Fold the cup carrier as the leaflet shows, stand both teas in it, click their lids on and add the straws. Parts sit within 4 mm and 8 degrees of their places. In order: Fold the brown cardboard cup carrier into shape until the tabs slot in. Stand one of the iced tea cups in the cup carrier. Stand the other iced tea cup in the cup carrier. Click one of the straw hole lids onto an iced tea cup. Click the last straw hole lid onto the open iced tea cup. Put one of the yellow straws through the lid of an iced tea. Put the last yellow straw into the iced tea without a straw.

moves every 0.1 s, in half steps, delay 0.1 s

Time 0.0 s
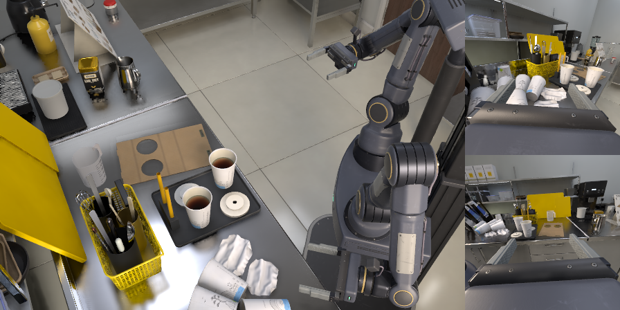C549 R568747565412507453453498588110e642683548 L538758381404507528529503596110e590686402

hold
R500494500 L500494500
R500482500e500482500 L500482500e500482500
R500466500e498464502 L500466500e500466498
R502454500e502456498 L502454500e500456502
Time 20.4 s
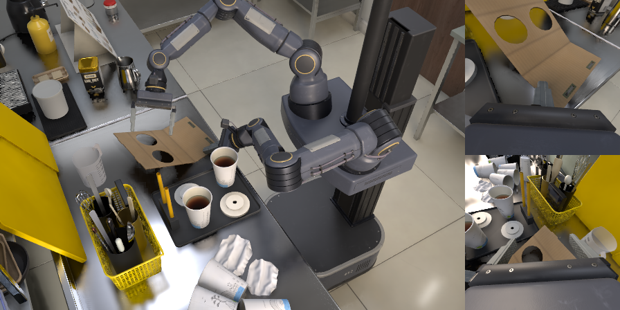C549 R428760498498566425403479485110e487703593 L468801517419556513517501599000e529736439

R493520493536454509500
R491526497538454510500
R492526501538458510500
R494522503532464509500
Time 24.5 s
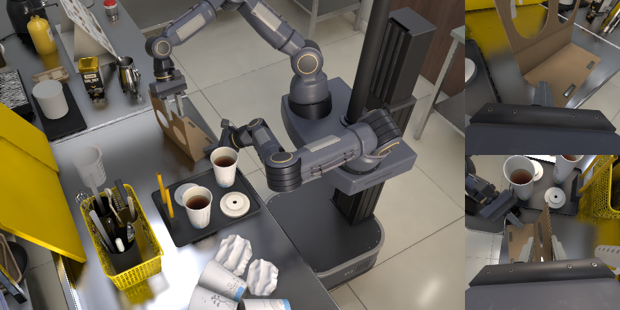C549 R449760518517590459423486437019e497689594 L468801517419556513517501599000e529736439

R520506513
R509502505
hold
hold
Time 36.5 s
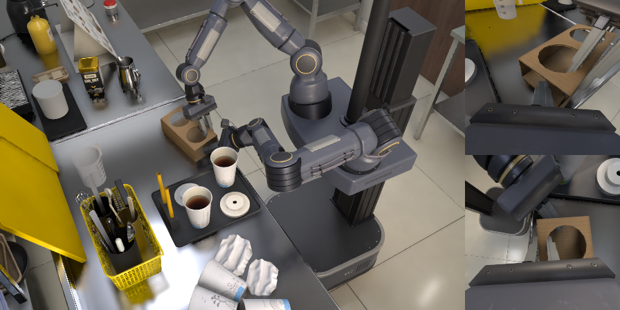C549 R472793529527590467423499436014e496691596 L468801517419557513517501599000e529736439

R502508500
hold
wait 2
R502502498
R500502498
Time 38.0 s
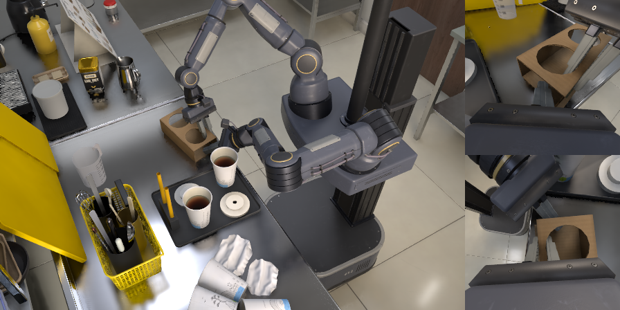C549 R472795528527590467423500436014e494693595 L468801517419557513517501599000e529736439

hold
R500506498
R500508498
R502510500
R502512500
R502512500
hold
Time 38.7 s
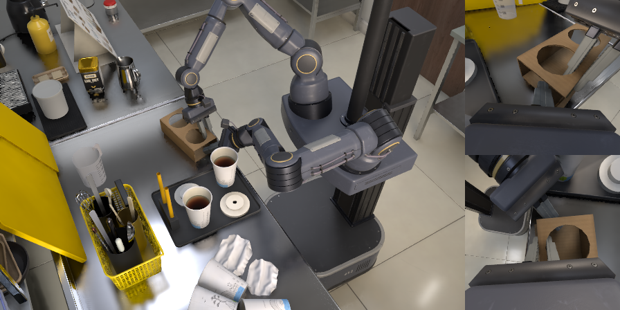C549 R472795529527591467423500436014e494693595 L468801517419556513517501599000e529736439

hold
R502504502
R504500501500498500516
R504498501
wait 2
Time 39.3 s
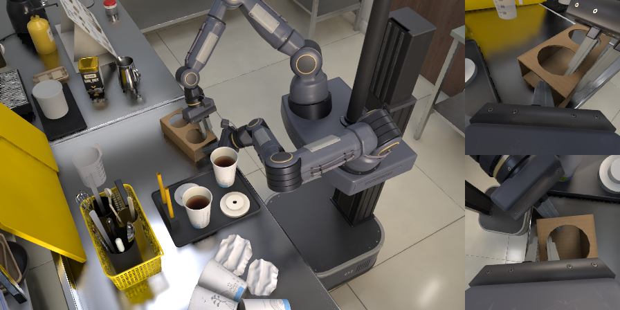C549 R472795529527590467424500435027e494693595 L468801517419556513517501599000e529736439

R500496502 L504516499
R499488504 L504508499
R493476507 L506498497
R486456512500502500500 L512492498
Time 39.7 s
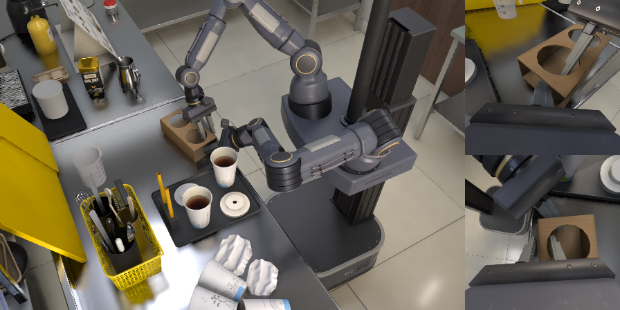C549 R472794529527590467424500435030e496691596 L468801517419557513517501599000e529735439

R483438521500504500500 L522484497
R487424530498516500500 L538472494
R492416538496528501500 L549462492
R495412543496536499500e569452530 L556452497498496498500
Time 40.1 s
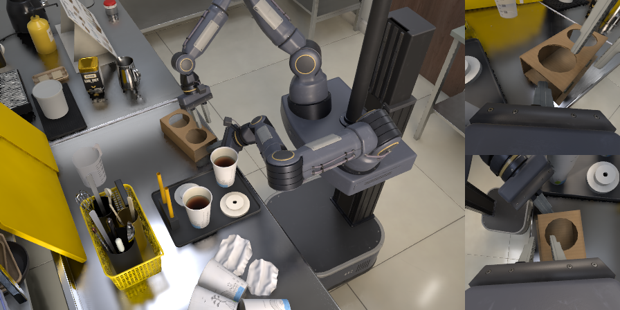C549 R468780535524590464419499442030e506682600 L474797516420559513517500599000e531730437

R493410546496540499500e575454525 L555440503495488497540
R492410550494542499500 L551420516491480493540
R492414552494540499500 L546406525487474492540
R487414559496542499500 L544402519486472488540e492426566
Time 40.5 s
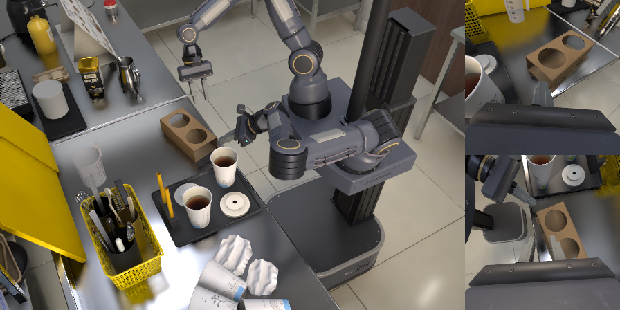C549 R466760545512588455405498469030e524672604 L485782518421562502506505600000e530717446

R485420559496540499500 L537416502490474485540e505444542
R481422562494540499500 L524434474495478483540e518458501
R480428566494538499500 L512456447501484482540
R478432568496538499500 L499478417509488478540
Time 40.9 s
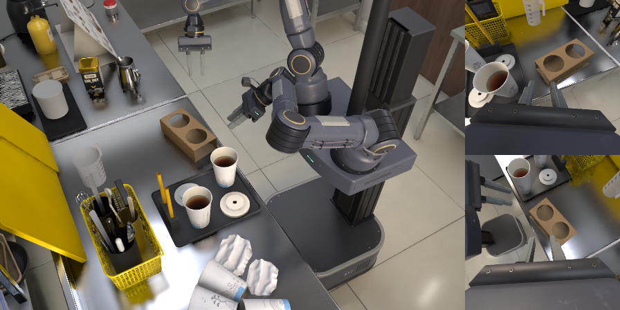C549 R462743559499586450400498499030e537666602 L491766516430570485490511599046e533707446

R477432572496538499500 L490494398512492476540e562510395
R475432573496538499500 L484500387514494473533e571522387
R476438569496534499500 L485502393514496475500e570526406
R482452553496526501500 L489502419511498482500
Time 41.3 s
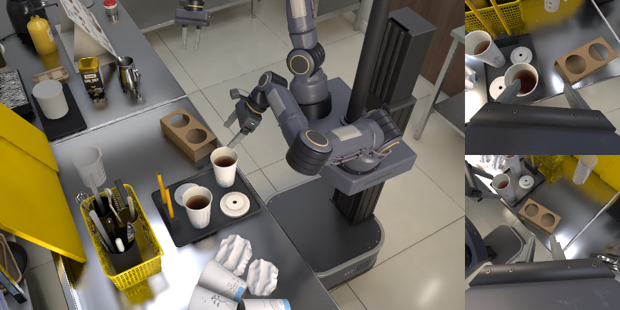C549 R456728575485585449404500527030e543664600 L489765494445583489486504599101e548710424

R491470534498516500500 L494502448508498489500
R497486517500508500500 L498500474
hold
R502500500500500500500 L502500500500500500500
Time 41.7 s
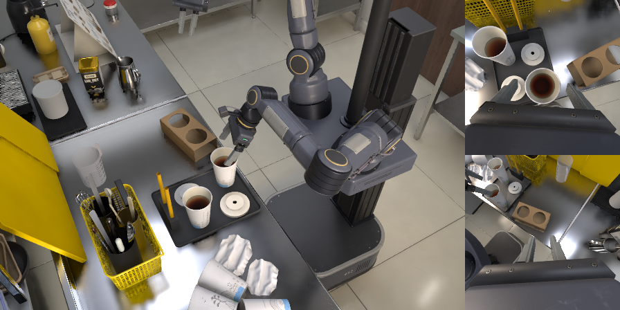C549 R454723581480584450407500538030e543664600 L487765484452587493485500599101e553712419

hold
hold
hold
R504498499
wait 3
L494510499498500502500
L486524500
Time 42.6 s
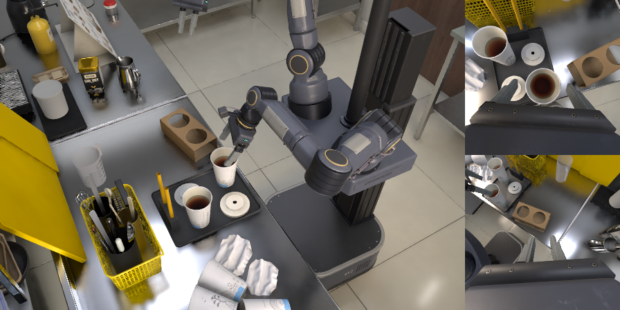C549 R454723581480584450407500537030e543664600 L487765484452587493485500599101e552712420

L480546501501500504500
L480564499501500504500e480540499
L488566498e482542499
L494558499498500500496e486534498
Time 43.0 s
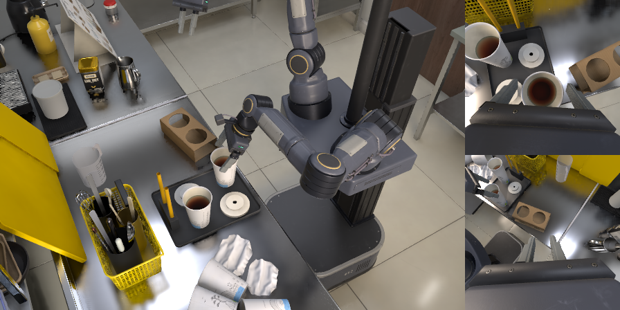C549 R454723581480584450407500537030e543664600 L482777484450586492485500599101e548719420

L500536500e491524497
R504498499 L502520500e496514499
hold
L502500500500500502496
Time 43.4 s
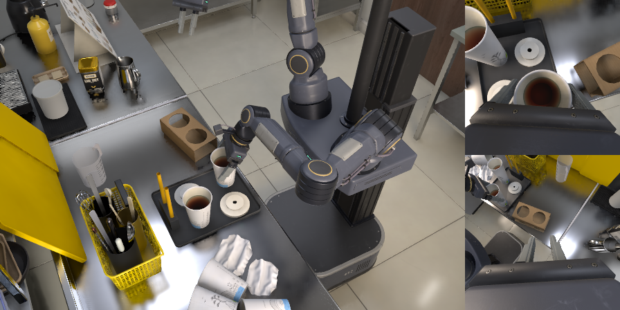C549 R454723581480584450407500537030e543664600 L482784484450586492485501599097e547723420

L502498500
L502500500500500500496
hold
L502498500500500500496
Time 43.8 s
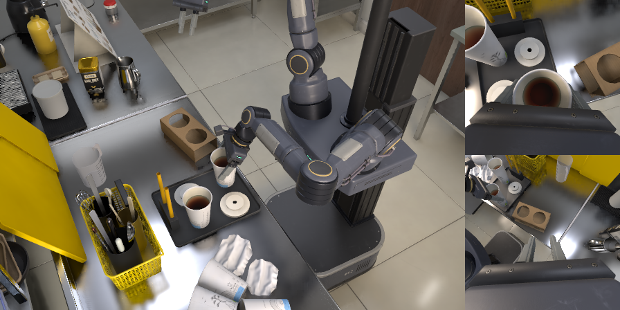C549 R454723581480584450407500537030e543664600 L482784484449586492485501599090e547723420

hold
L502498500502500500496
hold
L502498500500500500496
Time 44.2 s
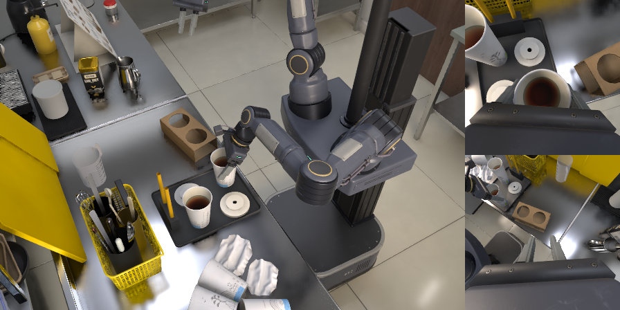C549 R454723581480584450407500537030e543664600 L482784484450586492485500599086e547723420

hold
L502498500500500500496
hold
L502498500500500500496
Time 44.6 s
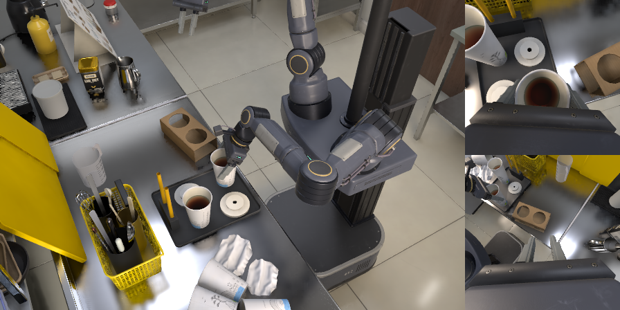C549 R454723581480584450407500537030e543664600 L482784484450586492485500599084e547723420

hold
L502492500500500502496
L502484500
L504472499500500500506
